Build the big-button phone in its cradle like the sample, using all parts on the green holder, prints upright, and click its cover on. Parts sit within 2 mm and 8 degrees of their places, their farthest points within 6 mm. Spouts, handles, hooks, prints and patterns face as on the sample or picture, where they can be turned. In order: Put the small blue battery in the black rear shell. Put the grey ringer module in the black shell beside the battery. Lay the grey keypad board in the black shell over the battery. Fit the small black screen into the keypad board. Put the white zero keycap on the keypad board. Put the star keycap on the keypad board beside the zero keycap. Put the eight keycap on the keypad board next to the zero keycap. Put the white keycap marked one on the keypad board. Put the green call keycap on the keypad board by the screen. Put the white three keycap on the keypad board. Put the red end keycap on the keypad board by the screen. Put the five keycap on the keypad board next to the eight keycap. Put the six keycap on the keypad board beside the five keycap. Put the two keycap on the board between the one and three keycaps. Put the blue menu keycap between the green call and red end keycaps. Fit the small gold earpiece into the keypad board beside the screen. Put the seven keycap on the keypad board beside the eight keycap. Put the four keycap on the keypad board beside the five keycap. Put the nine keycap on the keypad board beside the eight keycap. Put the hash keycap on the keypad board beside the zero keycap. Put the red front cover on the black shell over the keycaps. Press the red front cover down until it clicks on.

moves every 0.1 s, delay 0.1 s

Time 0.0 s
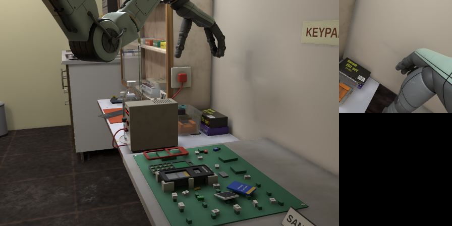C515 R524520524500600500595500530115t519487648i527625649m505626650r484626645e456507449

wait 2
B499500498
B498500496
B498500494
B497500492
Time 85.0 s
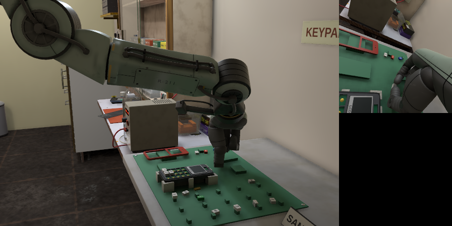C515 R530581436501600503518497598000t522542628i524569631m508552579r487550571e448499395

Rr499501498
hold
R499499500
R498495499
R496491498500499500500
R491487495500496500500
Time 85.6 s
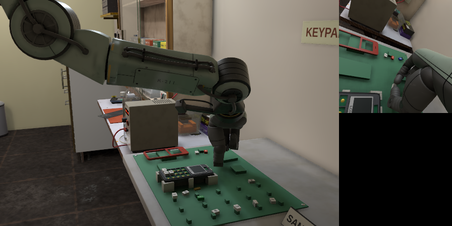C515 R530580436501600503518497598000t522542628i524569631m508553578r486551569e447499394

R485486491500493501500
R477489485500489501500
R471494481499486501500
R468497480499485502500
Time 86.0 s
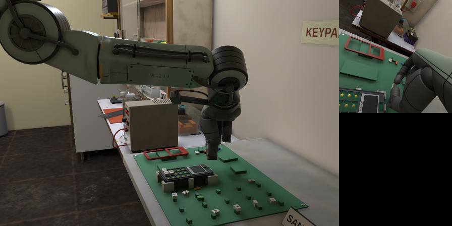C515 R523575432500600503507497600000t522542628i524569631m508553578r486551569e442501393

R468500480499486502500
R472501483499487502500
R477502487499489502500
R486505491499494501500
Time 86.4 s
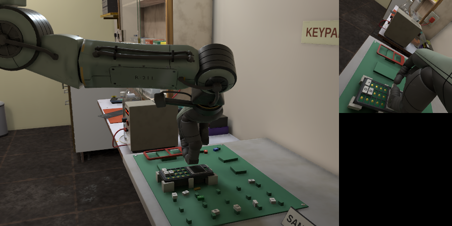C515 R510574423498600501486498599000t522542628i524569631m508553578r486551569e436503391

R494509496499497501500
R499506499
R500502500
hold
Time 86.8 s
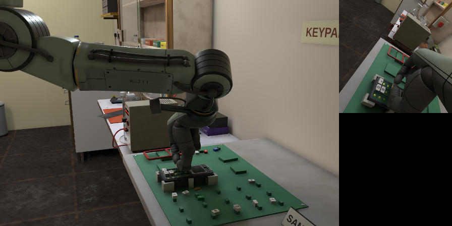C515 R506576421497600500480499598000t522542628i524569631m508553578r486551569e435504391

hold
R500501500500501499500
R500502500500501498500
R500502500
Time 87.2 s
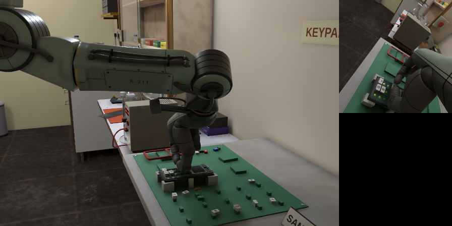C515 R506577421498600500480499598000t522542628i524569631m508553578r486551569e434504391

R500502500
R500502500
Rt500503499i500497498
Rt500501500i500499500
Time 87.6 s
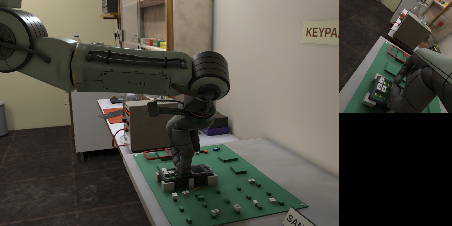C515 R506578421499600500481500598000t522542628i524569631m508553578r486551569e433504391

Rt500499500i500501500
hold
Rt500498500i500502500
Rt500496500i499505500m500499505r500499504
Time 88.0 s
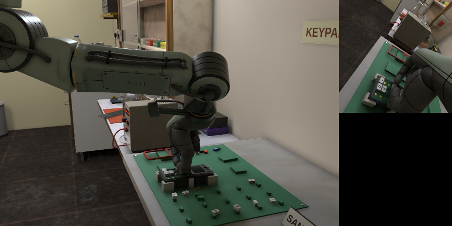C515 R506578421499600500481500598001t522541628i524569631m508553578r486551569e433504391

Rt500498500m500500507r500499506
Rm500499508r501499507
Rm500500506r501499506
R500498500r500499504
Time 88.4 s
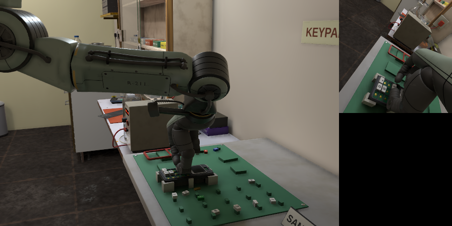C515 R506578421499600500481500598006t522539628i524574631m508553585r486549575e433504391

R500497500m500500503r500499503
R500495500
R500494500r500500501
hold
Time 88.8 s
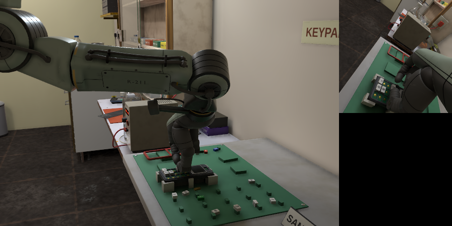C515 R506576421499600500481500598006t522539628i524574631m508552589r487548579e433504391

R500499500
hold
hold
R501498498500504501500t500498500i500501499
R502496495499509501500
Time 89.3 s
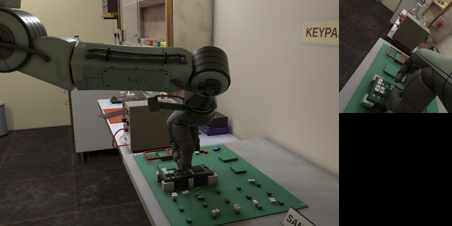C515 R506575421499600500482500598006t522539628i524574631m508552590r487548580e433504391

R503496492499513502500t500499500i500501500
R504499490499516503500
R505500489499517503500
R505500489499518502500
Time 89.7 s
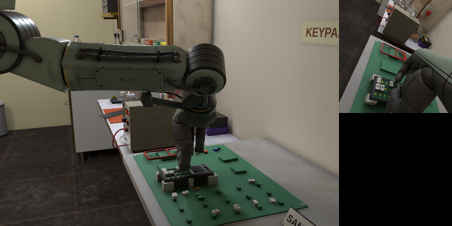C515 R508574417495600500503501600008t522537628i524576631m508552590r487548580e430505390

R505500490499518502500
R505500490500517503500
R505500489500517503500
R505500489500518503500
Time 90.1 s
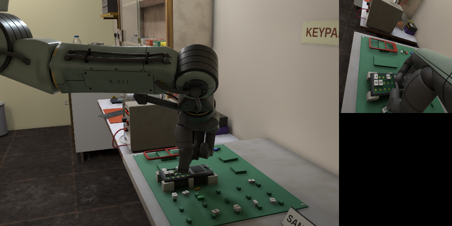C515 R510574413490600501529502596008t522537628i524576631m508552590r487548580e427505389

R504500489500518502500
R504500489500517502500
R505500489500517503500
R505500489501517503500
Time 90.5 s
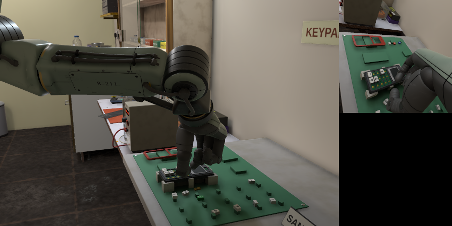C515 R512574408487599505554503584008t522537628i524576631m508552590r487548580e423506389

R504501489501518502500
R504501489501518502500
R504500489501517502500
R504500489501517502500
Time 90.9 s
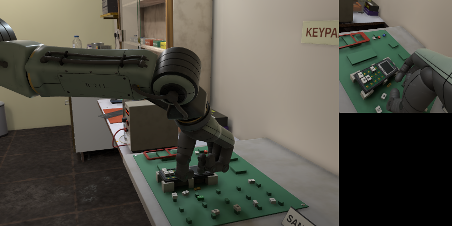C515 R514574403485598511574504567008t522537628i524576631m508552590r487548580e420506389

R504501488501517502500
R505501488502518502500
R505504489502517502500
R503507489502516502500
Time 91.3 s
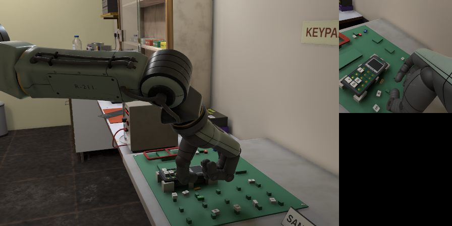C515 R516575398485597518589506545008t522537628i524576631m508552590r487548580e417506389

R502510492501512501500
R502510496500507500500
R501506499500503500500
R500502500500501500500
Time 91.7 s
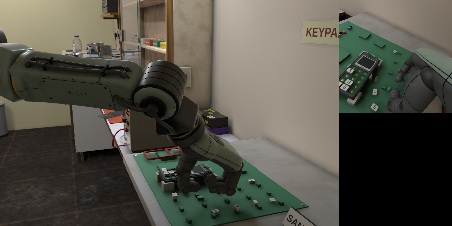C515 R517579396486597522595507530008t522537628i524576631m508552590r487548580e415506389

hold
hold
R499502502
R498505505500501500500
R498508505
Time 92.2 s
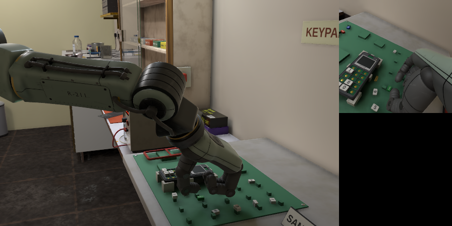C515 R517579396486597522595507530008t522537628i524576631m508552590r487548580e415506389

R499510503
R499510501
R500508500
R500504500
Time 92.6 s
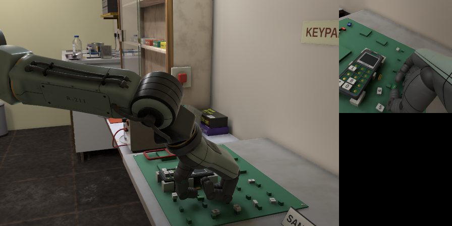C515 R516583397486597522595507529008t522537628i524576631m508552590r487548580e415506389

hold
Rt500502500i500498500
Rt500505500i500495500
hold
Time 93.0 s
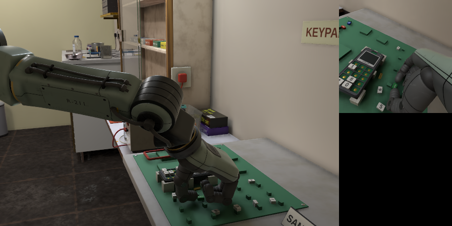C515 R516584397487597522595507529006t522538628i524575631m508552590r487548580e415506389

Ri500495500
Rt500502500i500495500
Rt500502500i500495500
Rt500499499i500499499
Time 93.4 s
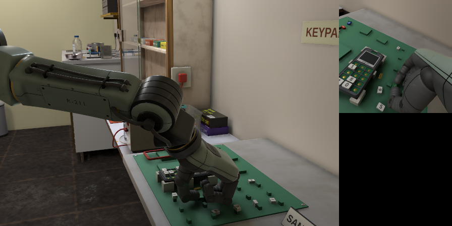C515 R516584397487597522595507529000t522542629i524569631m508552590r487548580e415506389

Rt501502498i501497497m500500497r500500497
Rm500499496r500500496
R500499500t501504499i501497499
R500497500m500500496r500500496
